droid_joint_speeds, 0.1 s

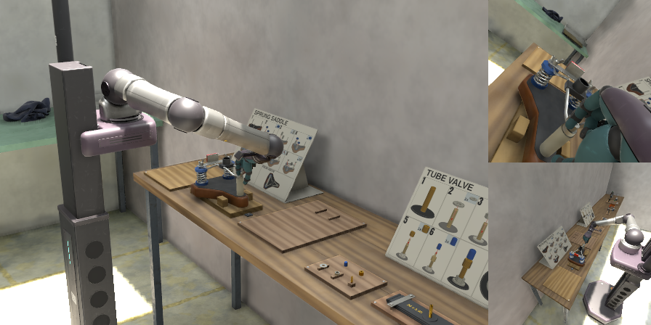R joints 81 95 64 83 -30 70 -108, 431 -149 135, 3 34 -94, 9 93 35, 23, tips 15 19 125, 15 71 125, 6 44 74, -10 40 66, -21 39 60. Torso joints 891. Base. Camera -670 -1841 867, 52 79 -32, 83 -55 -1

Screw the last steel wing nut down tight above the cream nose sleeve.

[-0.01, -0.01, -0.02, 0.14, -0.01, -0.13, 0.06, 0.75, 0.000, 0.000, 0.000, 0.000, 0.000, 0.000, 0.000, 0.000, 0.000, 0.000, 0.000, 0.000, 0.000, 0.000, 0.000, 0.000, 0.000, 0.000, 0.00]
